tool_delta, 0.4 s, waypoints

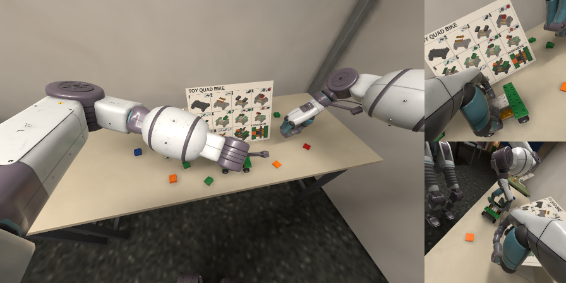R 347 478 428, 0 100 1, -99 0 -16, 0, tips 23 50 131, 30 65 134, 9 55 83. L 100 549 351, 16 99 2, 11 0 -99, 13, tips 24 -34 134, 26 -79 136, 9 -56 79. Base. Head 6 51. Camera 605, 0 77 63, 100 0 0

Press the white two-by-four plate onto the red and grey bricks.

R500500500t500500501i500500501m500500496 L501501496500500500504t500503500i499496500m500501503 B500500500
